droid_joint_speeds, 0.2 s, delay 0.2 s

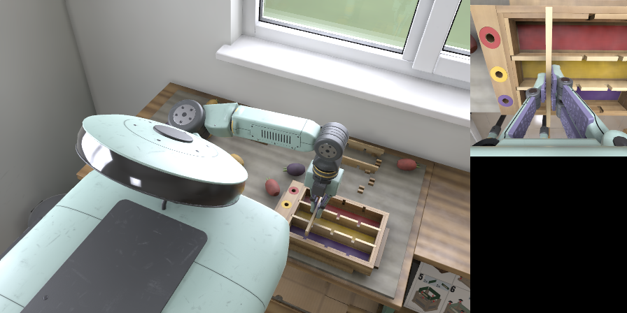R joints -41 108 71 125 65 94 -88, 551 -159 80, 0 0 -100, 1 -100 0, 6. Torso joints 563. Base. Camera -219 -288 1014, 64 31 -70, 44 -90 0

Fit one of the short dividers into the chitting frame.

[0.00, -0.01, 0.03, 0.02, 0.03, -0.02, -0.01, 1.00, 0.000, 0.000, 0.000, 0.00]
